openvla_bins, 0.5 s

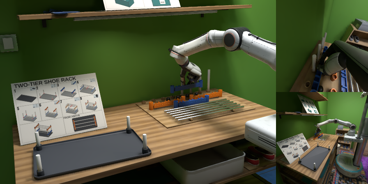R 314 -59 1850, -13 76 64, 92 -14 36, 6, tips 21 49 177, 22 89 178, 10 63 89, -14 61 80, -31 59 73. Base. Camera 602, -4 -96 -29

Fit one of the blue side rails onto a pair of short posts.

104 137 84 127 101 120 0 128 128 128 128 128 128 128 128 128 128 128 128 128 128 128 128 128 128
